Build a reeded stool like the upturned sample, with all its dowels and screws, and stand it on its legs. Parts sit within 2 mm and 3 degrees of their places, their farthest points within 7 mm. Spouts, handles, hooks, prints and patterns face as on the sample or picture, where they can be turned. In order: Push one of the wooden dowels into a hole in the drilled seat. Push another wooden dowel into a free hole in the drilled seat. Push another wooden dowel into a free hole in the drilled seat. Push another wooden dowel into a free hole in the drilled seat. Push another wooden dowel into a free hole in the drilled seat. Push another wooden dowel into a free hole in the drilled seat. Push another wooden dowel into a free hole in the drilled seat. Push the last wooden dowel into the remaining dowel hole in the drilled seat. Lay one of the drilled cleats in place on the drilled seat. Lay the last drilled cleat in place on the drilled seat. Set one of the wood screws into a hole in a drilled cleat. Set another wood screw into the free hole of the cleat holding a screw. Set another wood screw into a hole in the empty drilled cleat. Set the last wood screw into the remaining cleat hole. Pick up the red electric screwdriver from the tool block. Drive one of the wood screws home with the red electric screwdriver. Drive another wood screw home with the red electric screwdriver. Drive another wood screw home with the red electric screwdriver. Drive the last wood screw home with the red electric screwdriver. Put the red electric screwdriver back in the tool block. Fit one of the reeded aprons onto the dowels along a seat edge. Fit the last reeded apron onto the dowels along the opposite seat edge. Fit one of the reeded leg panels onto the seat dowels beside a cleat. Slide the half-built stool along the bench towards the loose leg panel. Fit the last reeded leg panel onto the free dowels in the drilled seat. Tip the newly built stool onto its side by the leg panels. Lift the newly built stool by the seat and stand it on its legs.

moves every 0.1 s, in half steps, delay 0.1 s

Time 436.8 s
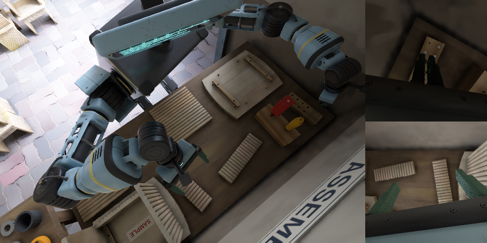C570 R498650257542585468435503424110e408629250 L637686336535594496443518420007e583640408

L417440529519476496500
L413446529518474497500e493460505
L408454526513472498500e492460503
L404460523510472498500e488450501
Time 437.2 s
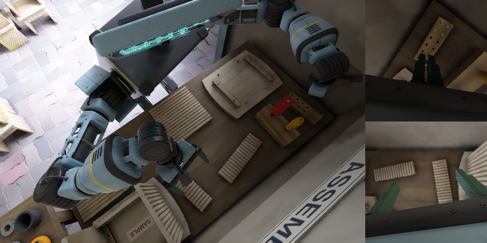C570 R499650257542585468435503424110e408629250 L620673343539591515459531414007e582632410

L400468524510474498500e484442502
L397476524507474500500e480436502
L396488522506474501500e482450498
L393500519501478502500e483458500
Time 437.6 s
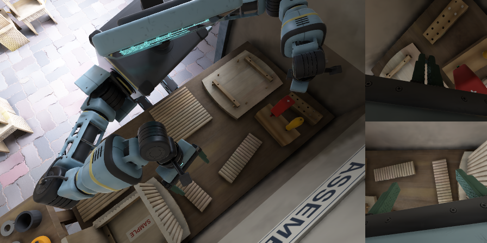C570 R498650257542585468435503424110e408629250 L598667348537589528478537410007e579620411

L394514513496480501500e488472501
L399532512490484502500e496490505
L405548508485490503500
L421564502480496502500
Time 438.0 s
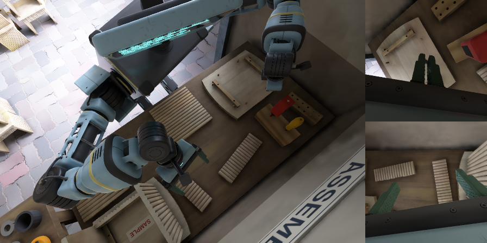C570 R498650257542585468435503424110e408629250 L577671352534590528490533406007e577616412

L434574497477502502500
L452578495475506503500
L465576493475510503500
L474570491477510502500
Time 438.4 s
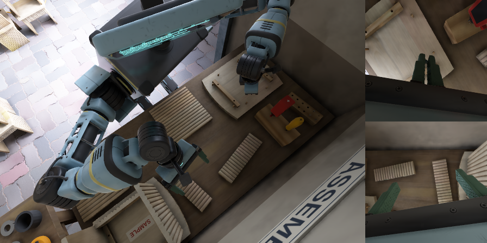C570 R498650257542585468435503424110e408629250 L564687352534594511487516402007e581624414

L480562492480510499500
L485550493483510500500
L489538495487508499500
L496522498493504500500
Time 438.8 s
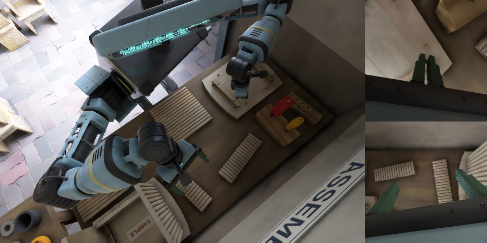C570 R498650257542585468435503424110e408629250 L560700350534594495480502402007e583631416

hold
L500500500
hold
L497500500
L485506503
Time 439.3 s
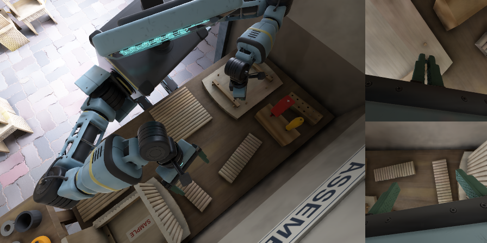C570 R498650257542585468435503424110e408629250 L559701350533594493479500402007e583632416

L470512506
L464514508
L467514506
L481518504
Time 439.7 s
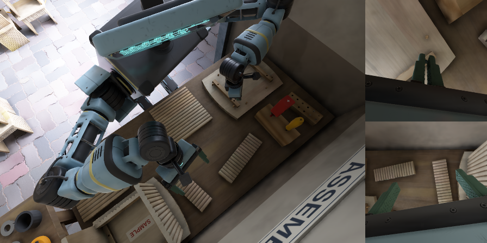C570 R498650257542585468435503424110e408629250 L553704351534594493479500402007e583633412

L494524502
L498524501
L500518500
L500512500
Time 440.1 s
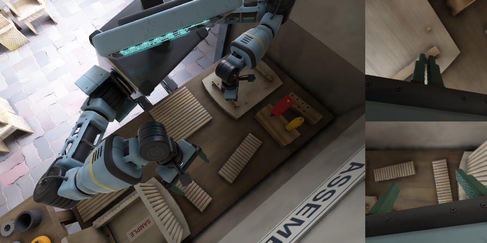C570 R499650257542585468435503424110e408629250 L552708352534594493479500402007e583636411

L500510500
L500510500
L500508500
hold
